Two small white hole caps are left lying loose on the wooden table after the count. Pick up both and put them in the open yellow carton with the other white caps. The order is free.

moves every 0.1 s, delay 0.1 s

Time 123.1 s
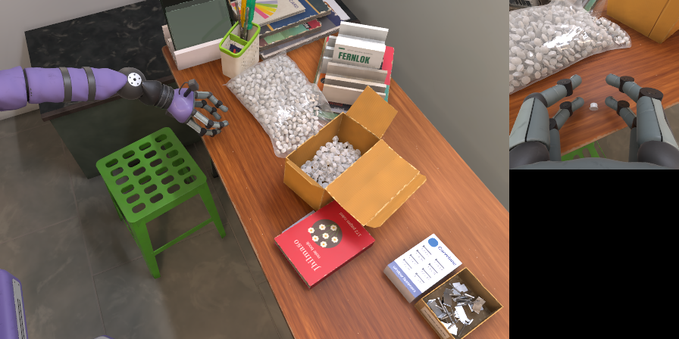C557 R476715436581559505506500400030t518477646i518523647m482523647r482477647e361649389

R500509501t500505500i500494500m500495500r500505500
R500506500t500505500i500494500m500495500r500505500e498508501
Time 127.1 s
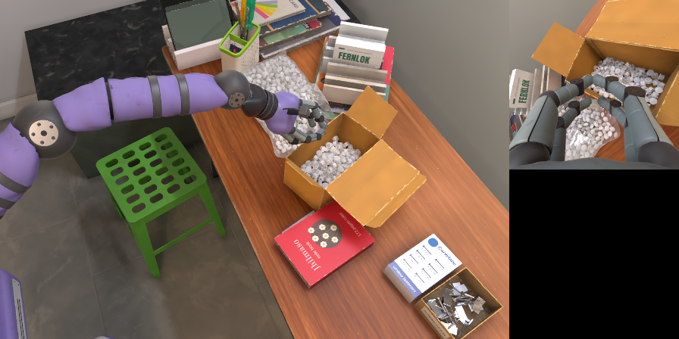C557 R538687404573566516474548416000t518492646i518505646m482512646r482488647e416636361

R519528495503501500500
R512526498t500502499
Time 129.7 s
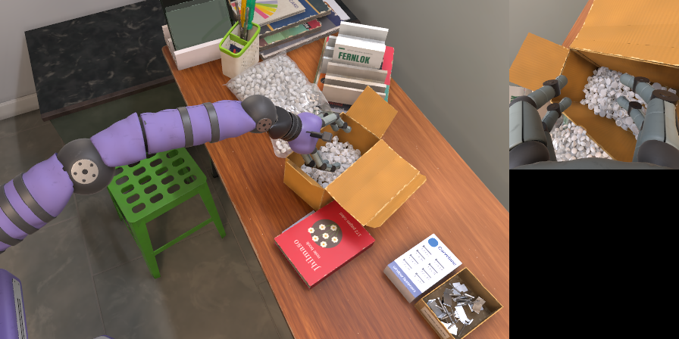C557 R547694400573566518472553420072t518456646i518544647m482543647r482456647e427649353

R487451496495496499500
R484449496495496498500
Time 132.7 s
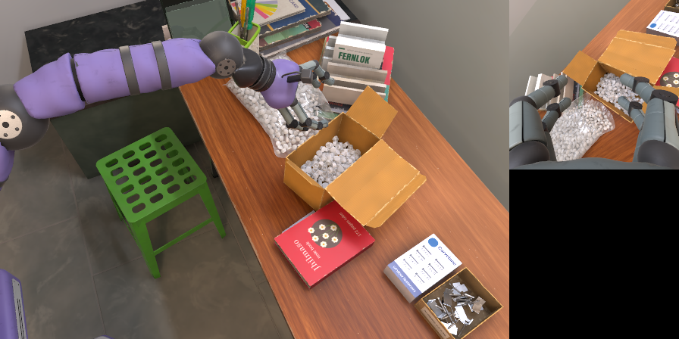C557 R533656397574565518483543411071t518456646i518544647m482544647r482456647e410617355

R500500500
hold
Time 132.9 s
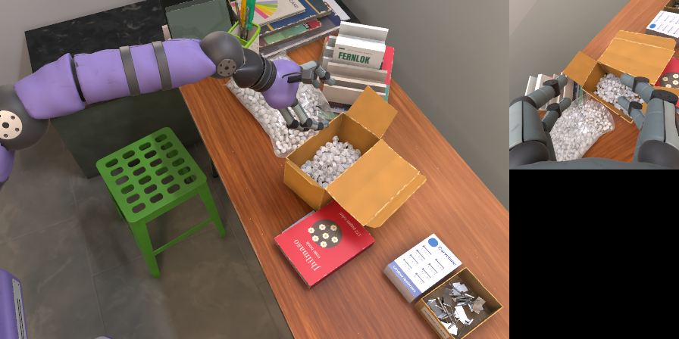C557 R533656397574565518483543411071t518456646i518544647m482544647r482456647e410617355

hold
hold
hold
hold
hold
hold
hold
hold
R500500499
done
